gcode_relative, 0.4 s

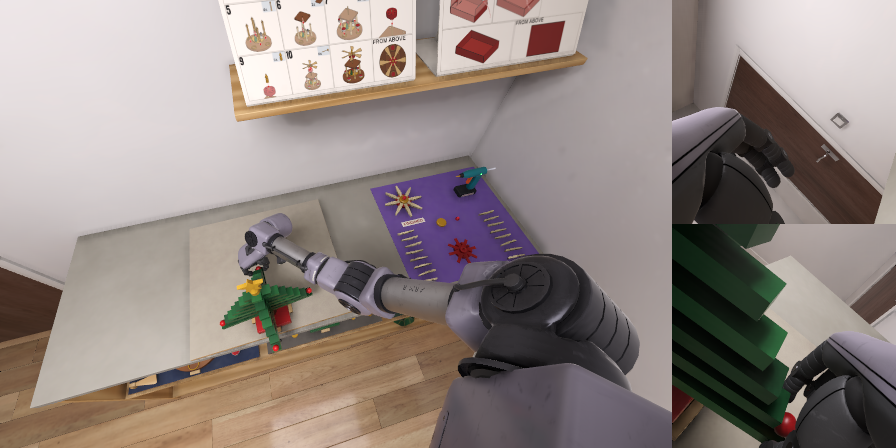R 597 -234 100, 0 0 -100, 65 76 0, 14, tips 16 24 125, 22 61 125, 5 45 63, -12 43 56, -28 40 51. L 477 294 395, 68 8 -72, -73 12 -67, 42, tips 15 -18 124, 23 -76 125, 5 -75 125, -13 -76 122, -34 -76 109. Base. Head -60 58. Camera 194 -60 944, 27 -47 -84, -87 -50 0

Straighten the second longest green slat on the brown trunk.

T1 G91 G1 X1.7 Y2.2 Z-0.2 A0.3 B0.1 C1.1 S0.0
T1 M100 (thumb) -0.3 3.3 -0.8
T1 M100 (index) -1.0 -3.6 -0.9
T1 M100 (ring) 0.0 0.0 1.1
